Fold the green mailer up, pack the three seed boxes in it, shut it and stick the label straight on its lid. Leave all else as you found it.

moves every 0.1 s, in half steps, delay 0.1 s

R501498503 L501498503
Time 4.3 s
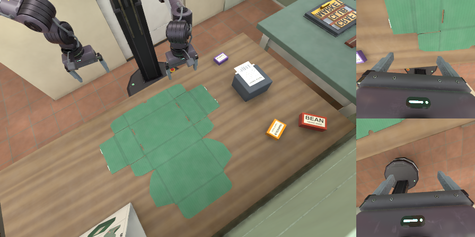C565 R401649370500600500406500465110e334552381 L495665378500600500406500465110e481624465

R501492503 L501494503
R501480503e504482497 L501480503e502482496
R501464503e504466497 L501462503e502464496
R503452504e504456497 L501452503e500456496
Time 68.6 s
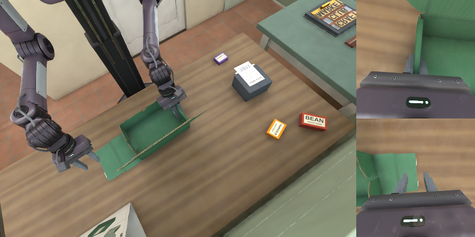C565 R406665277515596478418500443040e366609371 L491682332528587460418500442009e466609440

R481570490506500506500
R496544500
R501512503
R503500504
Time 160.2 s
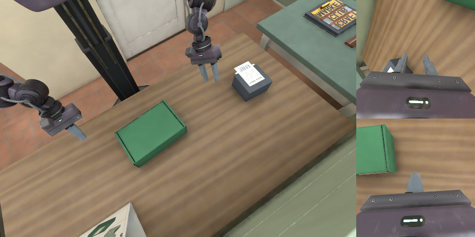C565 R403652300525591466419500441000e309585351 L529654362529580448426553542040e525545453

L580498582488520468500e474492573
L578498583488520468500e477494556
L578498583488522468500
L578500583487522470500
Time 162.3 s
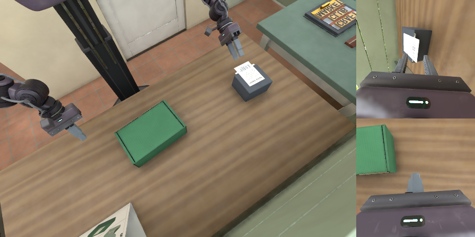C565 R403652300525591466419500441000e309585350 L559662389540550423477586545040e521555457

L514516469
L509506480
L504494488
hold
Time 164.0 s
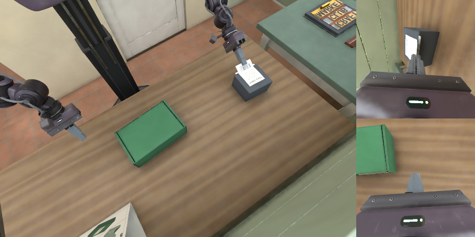C565 R403652300525591466419500441000e309585350 L563663383540549423477587543000e521558454

R569500485501454503500 L494488506
R597500475501444503500 L494464506
R615500473503442504500 L496440507
R620498472503442504500 L494420511
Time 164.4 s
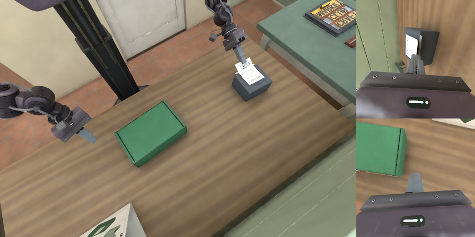C565 R420653296533591476444499417000e328595339 L562658383540550423477587544000e521551459

R616496474503444504500 L493404510
R596496479502444501500 L489406503
R568496484502446501500 L481422494498500499500
R533496490502468501500 L450450471496498498500
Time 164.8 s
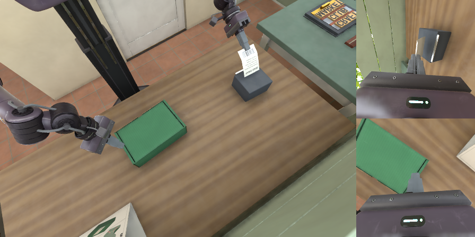C565 R444653291537593494484500401000e350596325 L561639385540550423477587544000e516538473

R507496495500490500500 L418476449495496497500
L403492440495496497500
R496500500 L401496439495494497500
L401500439495494497500
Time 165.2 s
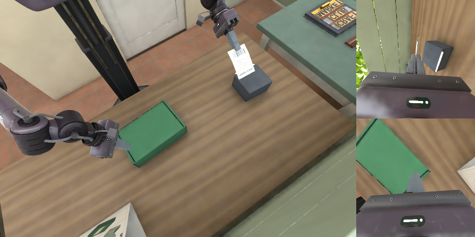C565 R446652290537593498493500400000e352595324 L544635374543547423477588541000e518541469

L403500440495496497500
L403498440493496496500e520562429
L401498439494494494500
L401498439496494495500
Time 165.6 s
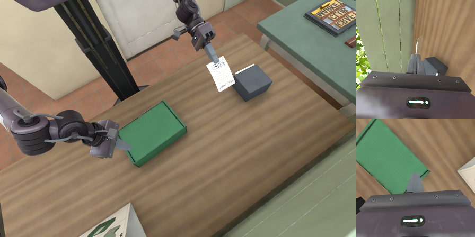C565 R446653290537593497493500400000e352596324 L523635360547542423478591536000e522555455

L400500441495494497500
L400498441493496496500e466602429
L401498439493496496500e441612450
L402498442495494497500e419616465
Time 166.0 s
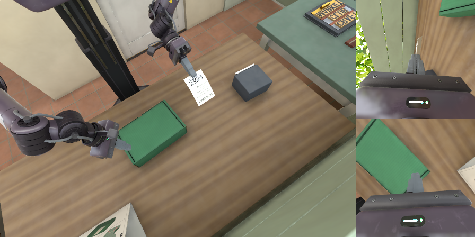C565 R446652290537593497493500400000e352596324 L502635346551538423479592532000e515577440

L402498442495494497500e401614473
L402498442496496495500e388602480
L403498440e377588483
L403496440498500499500e369572486
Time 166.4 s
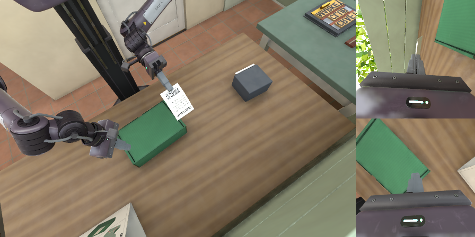C565 R446652290537593497493500400000e352596324 L481635333555535424480594528000e491600435

L403500440e364558486
L409512446e365540484
L420526454500500500500e380524483
R501498503 L451542473e425510487
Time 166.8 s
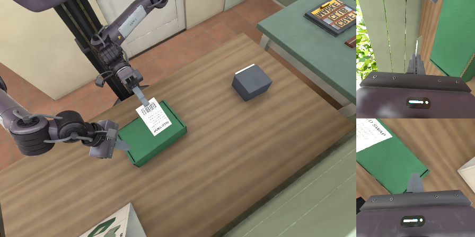C565 R446653290537593497493500400000e352596324 L461637320556535424480594528000e462609431

L482548490
L502532501
L504510505
hold
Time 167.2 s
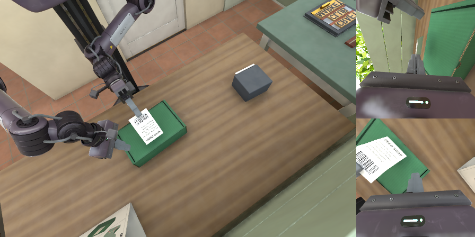C565 R446653290537593497493500400000e353596324 L457645317556535424480594528000e458609430

hold
hold
hold
hold
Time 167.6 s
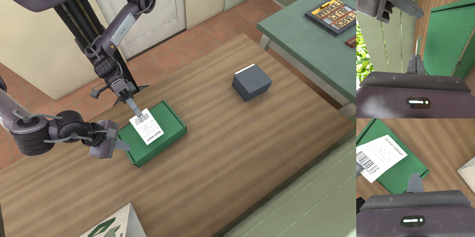C565 R446652290538593497493500400000e353596324 L457645317555535424480594528000e458609430

L503498504
hold
hold
hold
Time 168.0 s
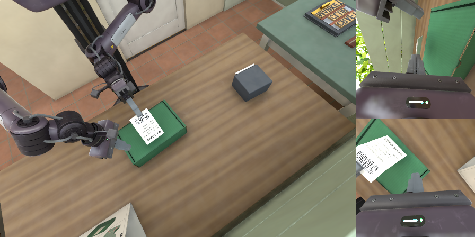C565 R446653290537593497493500400000e353596324 L457645317555535424480594528000e459609431

R521502516 L503524504
R546506529 L503548506
R564508542 L501548510
R571510545 L497538514
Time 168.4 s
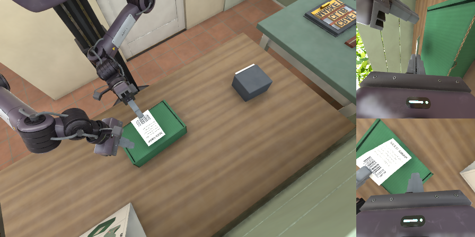C565 R452654294538593498493500400000e358597325 L457652318555534424480594528000e457609430

R571518545 L492534514
R564526542 L492532511
R541534529 L493526510
R518538517 L495520509
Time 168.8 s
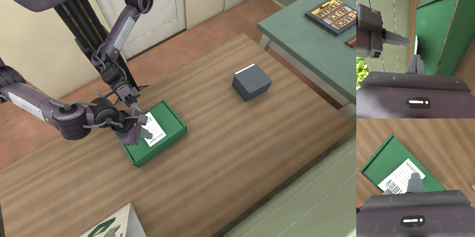C565 R467659303537593498493500400000e367598327 L456659320555534424480594528000e455610430

R505530507 L497510505
R501520503 L499504502
R499512502
R501508503
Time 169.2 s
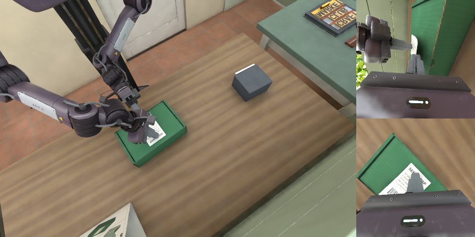C565 R468665304537593497493500400000e368599328 L456661321555534424480594528000e454609430

hold
hold
L499498502500500500514
hold
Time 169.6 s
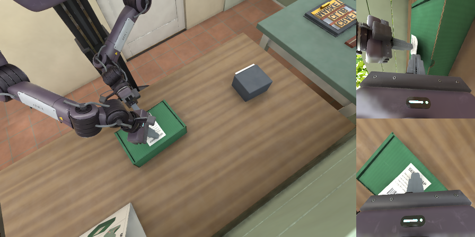C565 R468665304538593497493500400000e368599328 L456661321555534424480594528000e454609430

hold
hold
hold
hold
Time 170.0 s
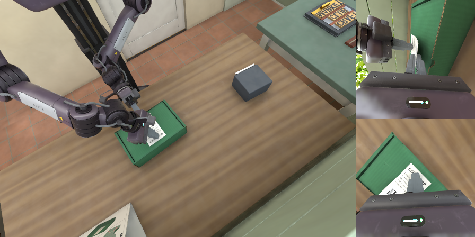C565 R468665304538593497493500400000e368599328 L456661320555534424480594528014e454610430

L497498505
L491498516
L482496529
L472492544
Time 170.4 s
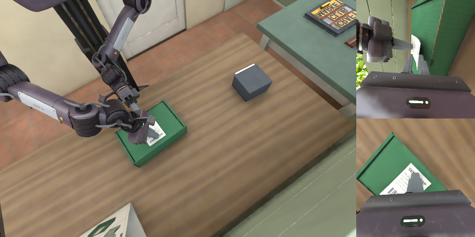C565 R468665304538593497493500400000e368599328 L454661323555535424480594528014e454610432

R500506504 L467488553499500502500
R495496509 L471486546499498506500
R488488518 L479486534498494512500e480496532
R478486531 L485482535497492514500e480494537
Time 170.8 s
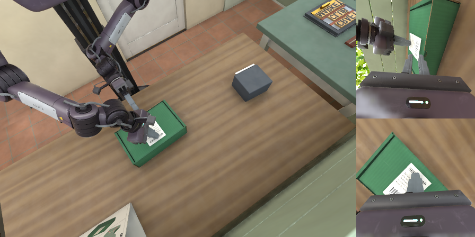C565 R468665305537593497493500400000e366599328 L447659332555536425476593527014e451609440

R470494543 L489478542497492514500e485492544
R476506535 L506478544496492516500e495490552
R490514518 L525480541496492516500e512488550
R500516504 L536484535497494514500
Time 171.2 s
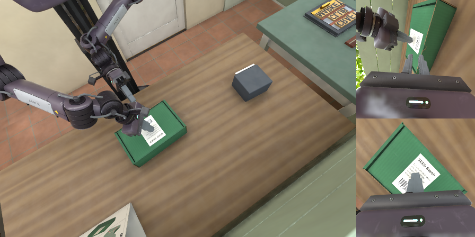C565 R463664312538593497493500400000e361601331 L447654341555541427464590523014e450607451

R502512501 L539486533497494514500
R500510500 L541486534497492514500
R499508502 L543486530496492516500
R496496507 L542488527496492516500
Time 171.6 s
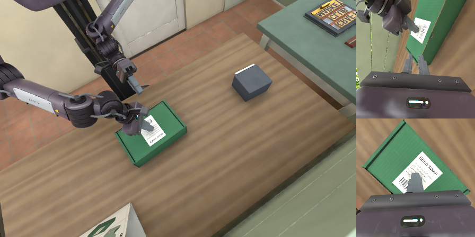C565 R463665312538593497493500400000e361601331 L455651348554545429453586519014e457604459

R490486515 L545488527499492515500
R478484531 L545490527499492515500
R470492543 L544490524497494514500
R476506535 L545492522497494514500
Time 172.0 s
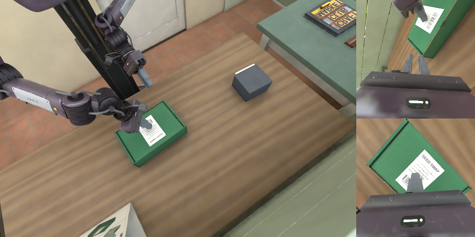C565 R460663316537593498493500400000e356602333 L465649353552551431441580514014e465600466

R489516517 L547494519497492514500
R498516504 L550494518496492516500e548478517
R500510500 L548494517496492516500
R500508500 L540496515499494515500
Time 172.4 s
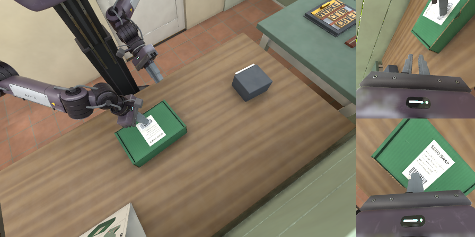C565 R457666320538593497493500400000e354602334 L476647357550554432432573509014e475595470

L527498510500494513500
L513498505498496508500
hold
hold
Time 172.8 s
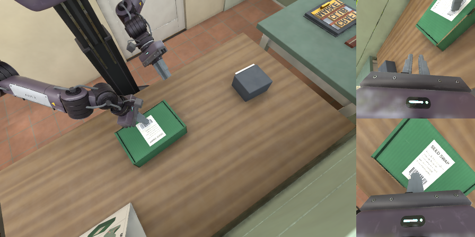C565 R457666320538593497493500400000e354602334 L481647359547557433426567505014e478592472

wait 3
L500500500
hold
L498500499
hold
hold
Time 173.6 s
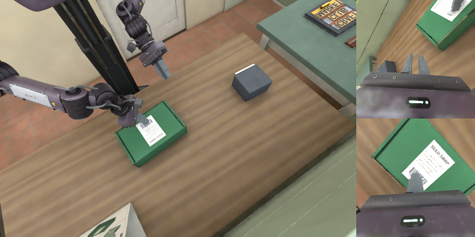C565 R457666320538593497493500400000e354602334 L481647359548557433426567505014e478592472

R500488500500500500540 L502494505500500500540
R498466499498502499540 L503486511500500500540
R498440499494508499540 L503480515500500500540
R489430499489514499540 L501478519500500500540
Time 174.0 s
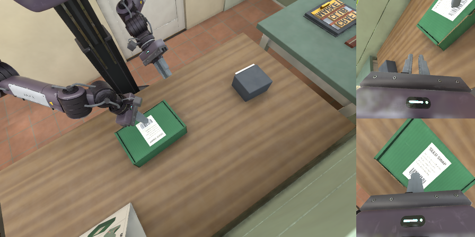C565 R457659319537593495490498400008e354602335 L482645360547557433426567505027e479591474

R458436486486518497540 L500478521500500500540
R421452469484518496540 L501478519500500500540
R400470457486518497540 L503478515500500500540
R396480453486518497540 L501478514500500500540
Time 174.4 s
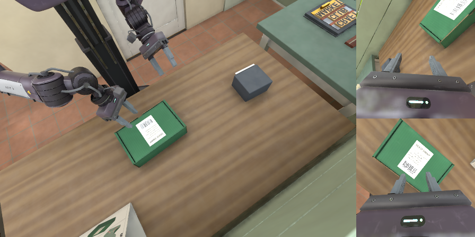C565 R443648313538590480477488403065e339599335 L482640365547558433426567505084e482587477

R396484453486518497540 L503480515
R395484454486518497531 L505480516
R396484457486518497500e397406485 L506482515
R401484460485518499500e412396482 L503488511
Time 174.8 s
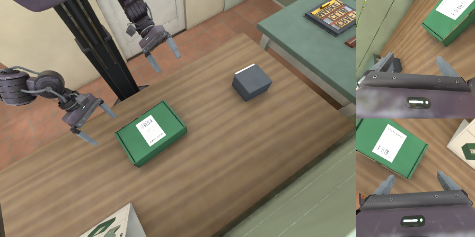C565 R420644303537586465463479409110e314582333 L483636368547558433426567505110e485583479

R419486465485518499500e437410486 L501494507
R442488473486518497500
R469494486
R490496497
